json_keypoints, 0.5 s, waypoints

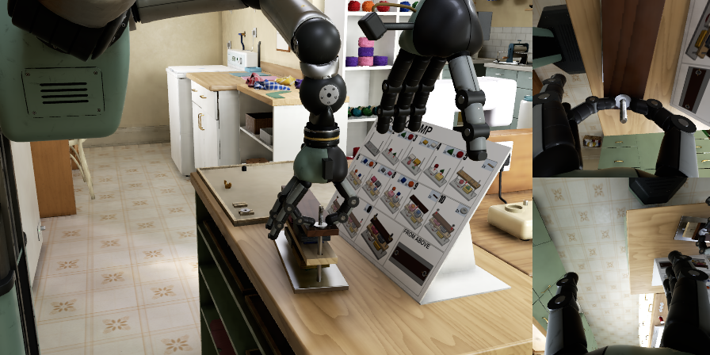R 455 -372 342, 0 0 -100, 0 100 0, 126, tips 0 -75 145, 23 74 147, 0 74 147, -23 74 147. L 440 -90 120, 0 0 -100, 99 -16 0, 18, tips 0 20 129, 23 -83 143, 0 -15 130, -23 -85 142. Base. Camera 96 -875 461, 29 91 -28, 95 -30 0
{"right": {"points": [455.6, -371.6, 462.4, 455.3, -444.7, 342.4, 455.4, -298.6, 342.4], "thumb": [0.0, -75.3, 145.1], "index": [23.0, 73.7, 146.7], "middle": [0.0, 73.7, 146.7], "ring": [-23.0, 73.7, 146.7]}, "left": {"points": [439.8, -90.0, 240.2, 458.8, -92.7, 120.3, 421.7, -86.5, 120.1], "thumb": [0.0, 20.5, 128.8], "index": [23.0, -82.8, 142.8], "middle": [0.0, -14.8, 130.4], "ring": [-23.0, -84.8, 142.3]}, "base": [0.0, 0.0, 0.000]}

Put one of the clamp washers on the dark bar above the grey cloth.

{"right": {"points": [455.2, -372.0, 462.4, 455.0, -445.2, 342.5, 455.1, -299.1, 342.3], "index": [23.0, 73.6, 146.8], "middle": [0.0, 73.6, 146.8], "ring": [-23.0, 73.6, 146.8]}, "left": {"points": [438.8, -90.1, 240.2, 459.8, -93.4, 120.3, 419.5, -86.7, 120.0], "thumb": [0.0, 22.5, 129.1], "index": [23.0, -82.5, 142.9], "middle": [0.0, -16.9, 130.5], "ring": [-23.0, -84.7, 142.3]}, "base": [-0.1, 0.5, 0.001]}
